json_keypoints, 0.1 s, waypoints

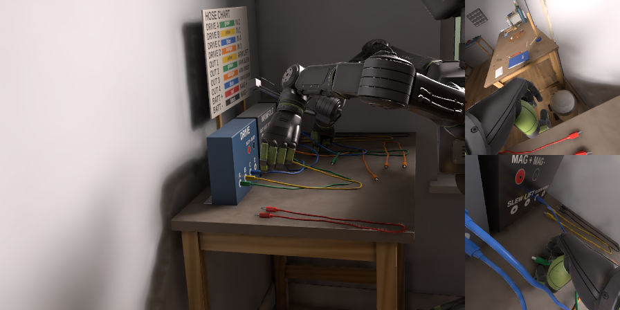R 482 -272 -3, 18 3 -98, 16 -99 0, 12, tips 18 27 107, 18 64 108, 7 44 70, -9 39 61, -22 39 56. L 468 365 138, 24 0 -97, 0 -100 0, 9, tips 17 -30 107, 18 -64 108, 6 -43 74, -10 -40 66, -21 -40 60. Base. Camera 136 1535 504, 32 -91 -26, -95 -31 -7
{"right": {"points": [460.3, -275.4, 114.6, 479.7, -256.4, -3.3, 484.7, -287.7, -3.3], "thumb": [17.6, 27.0, 107.3], "index": [18.0, 63.7, 107.6], "middle": [6.7, 43.7, 70.1], "ring": [-9.4, 39.4, 61.3], "little": [-21.7, 39.3, 56.3]}, "left": {"points": [440.2, 365.4, 254.6, 468.5, 350.9, 138.0, 468.4, 379.7, 137.9], "thumb": [17.2, -30.0, 106.9], "index": [17.5, -64.4, 107.9], "middle": [6.5, -43.3, 73.9], "ring": [-9.9, -40.2, 65.8], "little": [-21.4, -39.5, 59.7]}, "base": [0.0, 0.0, 0.000]}

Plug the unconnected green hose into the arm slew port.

{"right": {"points": [460.7, -274.9, 115.2, 479.6, -255.6, -2.9, 484.7, -287.6, -2.8], "thumb": [17.0, 26.1, 106.9], "index": [18.4, 64.0, 107.9], "middle": [5.8, 43.7, 72.8], "ring": [-9.5, 40.2, 64.8], "little": [-21.1, 39.3, 58.4]}, "left": {"points": [440.3, 366.5, 254.4, 468.6, 350.9, 137.9, 468.6, 380.8, 137.7], "thumb": [17.3, -30.0, 106.9], "index": [17.3, -64.1, 107.8], "middle": [6.5, -43.4, 74.2], "ring": [-9.9, -40.2, 65.4], "little": [-21.2, -39.5, 59.8]}, "base": [0.4, -0.3, 0.000]}
